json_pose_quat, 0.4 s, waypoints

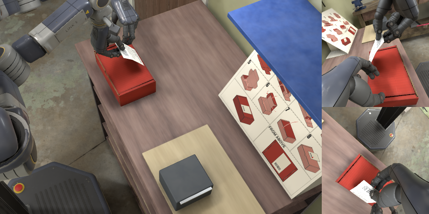R 460 145 940, 64 4 -77, -77 -6 -64, 0, tips 15 42 123, 23 53 124, 6 52 124, -10 43 56, -22 42 51. L 494 247 874, -31 -16 -94, -28 96 -7, 40, tips 15 -20 124, 23 -75 126, 6 -75 126, -10 -40 66, -21 -39 60. Base. Camera 210 -648 1878, 24 48 -84, 90 -45 0
{"right": {"position": [0.460, 0.145, 0.940], "rotation": [0.247, -0.688, 0.641, -0.234], "gripper": 0.000, "thumb": [0.015, 0.042, 0.123], "index": [0.023, 0.053, 0.124], "middle": [0.006, 0.052, 0.124], "ring": [-0.010, 0.043, 0.056], "little": [-0.022, 0.042, 0.051]}, "left": {"position": [0.494, 0.247, 0.874], "rotation": [0.168, 0.131, -0.975, 0.060], "gripper": 0.040, "thumb": [0.015, -0.020, 0.124], "index": [0.023, -0.075, 0.126], "middle": [0.006, -0.075, 0.126], "ring": [-0.010, -0.040, 0.066], "little": [-0.021, -0.039, 0.060]}, "base": [0.000, 0.000, 0.000]}

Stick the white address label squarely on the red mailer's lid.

{"right": {"position": [0.464, 0.146, 0.912], "rotation": [0.229, -0.694, 0.634, -0.253], "thumb": [0.016, 0.055, 0.118], "index": [0.022, 0.049, 0.122], "middle": [0.006, 0.046, 0.121], "ring": [-0.010, 0.042, 0.056], "little": [-0.021, 0.041, 0.052]}, "left": {"position": [0.495, 0.247, 0.874], "thumb": [0.015, -0.019, 0.125], "ring": [-0.010, -0.040, 0.065]}}
